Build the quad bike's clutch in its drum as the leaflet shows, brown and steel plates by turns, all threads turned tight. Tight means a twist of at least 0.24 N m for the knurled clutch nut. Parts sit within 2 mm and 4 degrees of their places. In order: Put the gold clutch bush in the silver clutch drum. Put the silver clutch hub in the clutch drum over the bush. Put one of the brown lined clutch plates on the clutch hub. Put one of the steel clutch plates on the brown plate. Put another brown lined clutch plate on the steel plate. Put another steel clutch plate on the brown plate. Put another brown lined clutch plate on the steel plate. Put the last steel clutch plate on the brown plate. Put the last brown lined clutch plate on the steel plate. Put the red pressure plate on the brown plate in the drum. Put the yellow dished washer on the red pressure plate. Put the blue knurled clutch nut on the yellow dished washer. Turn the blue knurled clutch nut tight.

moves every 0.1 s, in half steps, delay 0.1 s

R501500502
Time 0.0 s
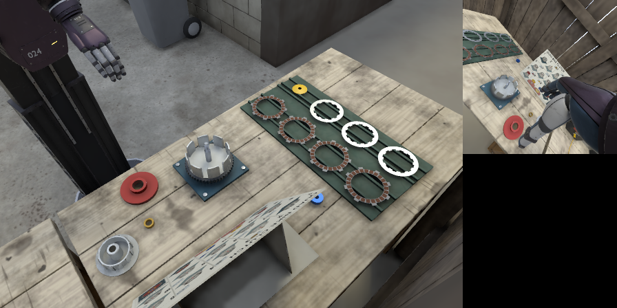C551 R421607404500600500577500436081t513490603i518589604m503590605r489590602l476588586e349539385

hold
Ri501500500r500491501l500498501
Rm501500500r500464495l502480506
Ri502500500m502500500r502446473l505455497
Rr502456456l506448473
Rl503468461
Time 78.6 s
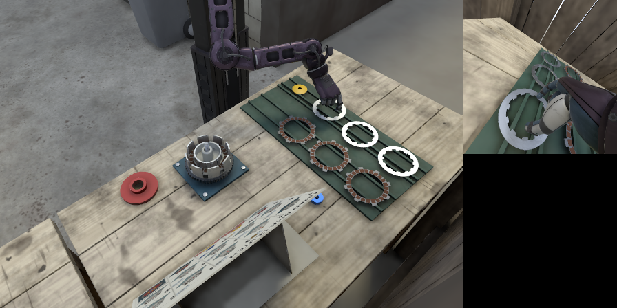C551 R572687448512599508550501413030t512509605i518570605m505534554r492532550l482532546e487641459

R503508503
R503512503
R503512503e503500497
R501512504
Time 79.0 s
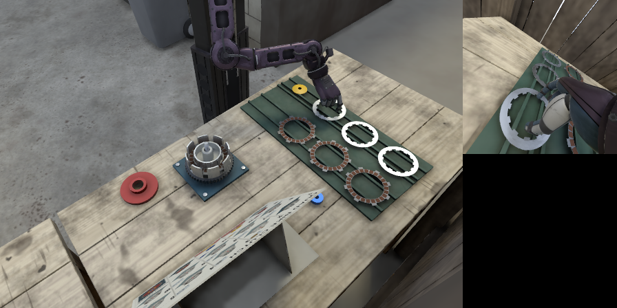C551 R572688448512599508550501413030t512509605i518570605m505534554r492532550l482532546e487641459

R501512502
R501512502
R501512502
R501512504
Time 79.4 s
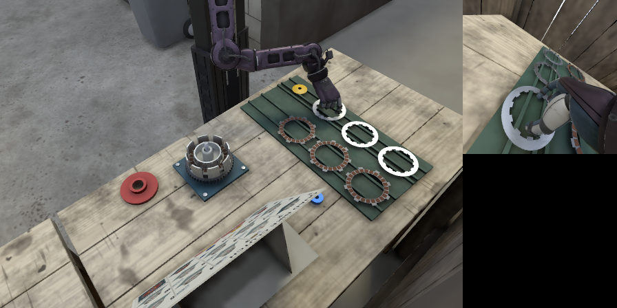C551 R572691448512599508550501413030t512509605i518570605m505534554r492532550l482532546e487641459

R501512502
R501512502
R501508502
R501500502
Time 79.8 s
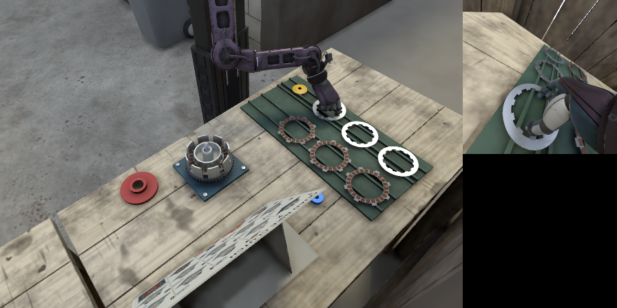C551 R572693449512599508550501413031t512509605i518570605m505534554r492532550l482532546e487642460

Rt501500499
hold
hold
hold
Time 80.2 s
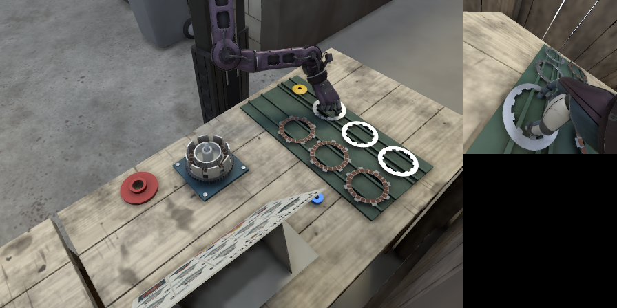C551 R572693448512599508550501413030t513509604i518570605m505534554r492532550l482532546e487642460

Rt500500501
hold
R501498502
Rt499500500
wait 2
Rt500488500i500508500
hold
Ri500507500
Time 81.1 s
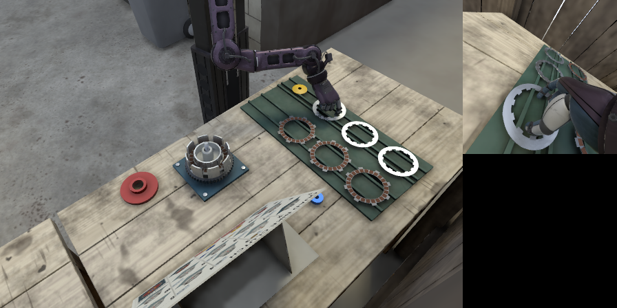C551 R572693449512599508550501413033t512507605i518572605m505534554r492532550l482532546e487642460

Rt500494499i500505500
Rt500491499i499506500
Rt501488498i499507500
Rt501485497i499510499
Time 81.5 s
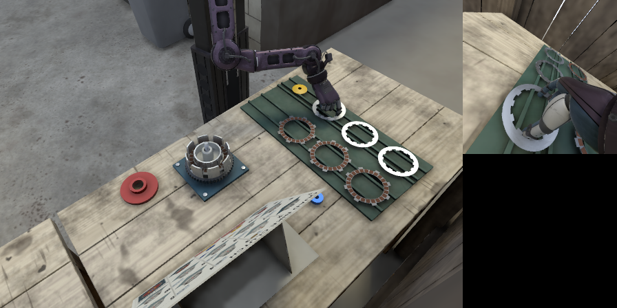C551 R572693449512599508550501413042t513500606i517576606m505534554r492532550l482532546e487642460

Rt501487497i499515497
R501500502t501492497i500517496
Rt500496498i500516496
hold
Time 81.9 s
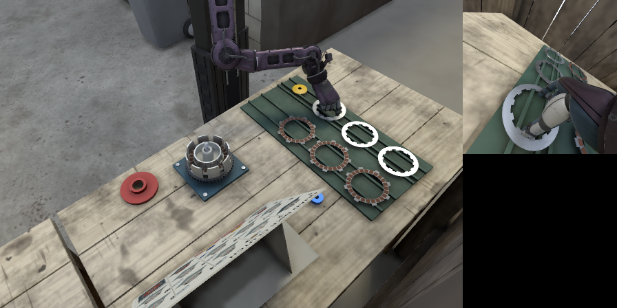C551 R572693449512599508550501413042t514501606i516578607m505534554r492532550l482532546e487642460

hold
hold
Re498508513
Re496520536
